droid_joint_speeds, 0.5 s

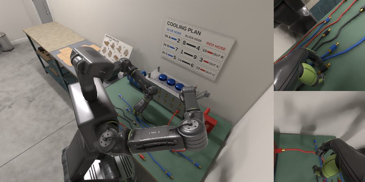R joints 117 32 -120 93 -84 100 -19, 504 -245 190, 16 10 -98, -26 -96 -14, 31, tips 15 24 124, 24 69 125, 6 70 125, -10 40 66, -21 39 60. L joints 82 27 -103 99 -67 85 79, 332 92 21, 5 9 -100, 99 16 6, 24, tips 15 -28 124, 23 -68 125, 6 -67 125, -10 -40 66, -21 -39 60. Torso joints 447. Base. Camera -1 -513 922, 33 63 -70, 90 -45 2

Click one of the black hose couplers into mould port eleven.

[0.00, 0.00, 0.00, -0.01, 0.00, 0.00, 0.00, 0.68, 0.000, 0.000, 0.000, 0.000, 0.000, 0.000, 0.000, 0.000, 0.000, 0.000, 0.000, 0.000, 0.000, 0.000, 0.000, -0.03, -0.01, -0.01, -0.03, -0.02, -0.02, -0.02, 0.72, -0.001, 0.010, 0.002, 0.000, 0.001, 0.000, 0.000, -0.004, 0.001, -0.001, 0.000, 0.003, 0.001, 0.000, 0.002, 0.000, 0.000, 0.000, 0.000]
